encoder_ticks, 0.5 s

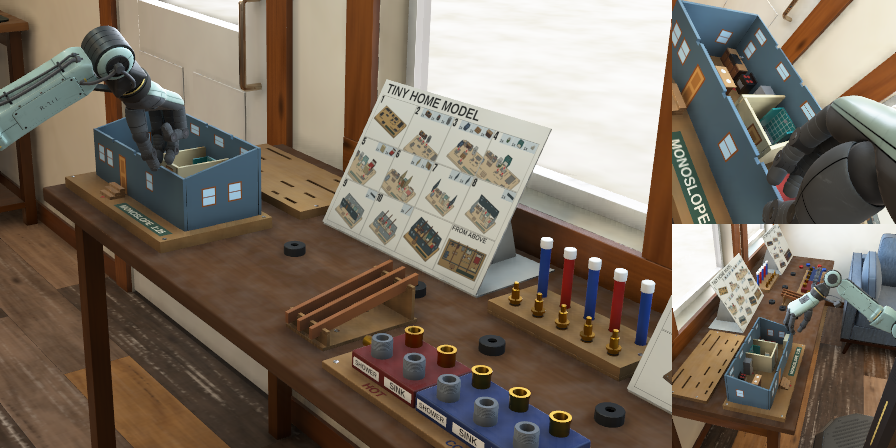R joints -48 -9 127 27 -84 -43, 266 359 136, 8 10 -99, -7 99 9, 14, tips 20 40 149, 31 73 150, 8 73 150, -13 48 80. Torso joints 718. Base. Camera 1340 -1194 721, -39 85 -36, 91 42 2
1507,1945,3496,2350,1092,1563,14,20,40,149,31,73,150,8,73,150,-13,48,80,718,0,0,2048

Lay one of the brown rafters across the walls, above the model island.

1715,2039,3403,2522,884,1235,14,20,39,148,31,73,150,9,73,150,-13,48,81,718,0,0,2048
